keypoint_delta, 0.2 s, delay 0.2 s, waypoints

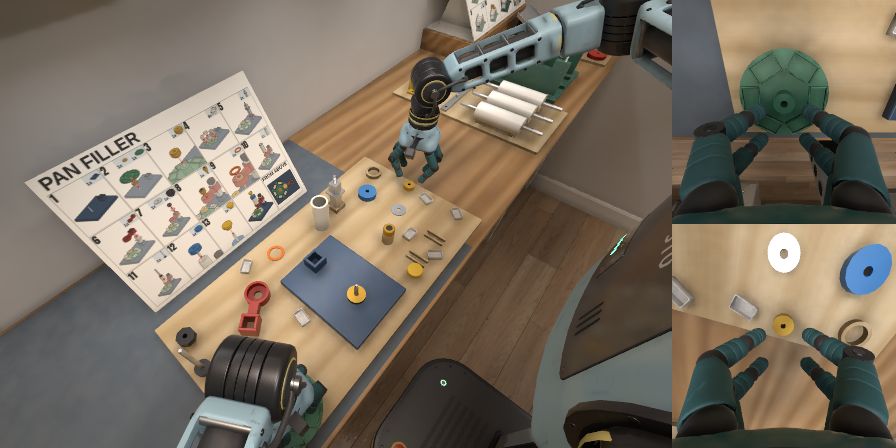R 165 553 582, 1 100 0, -91 0 41, 37, tips 19 -26 131, 19 27 131, -19 27 131, -19 -26 131. L -87 548 75, 0 100 0, 67 0 74, 36, tips 19 26 131, 19 -26 131, -19 -26 131, -19 26 131. Base. Camera 608, -3 79 61, 100 3 0

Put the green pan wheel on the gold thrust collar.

R500500500504500497496500501t500500500i500500500m500500500r500500500 L500523499497499497503499503t500499500i500500501m500500501r500500500 B500500500
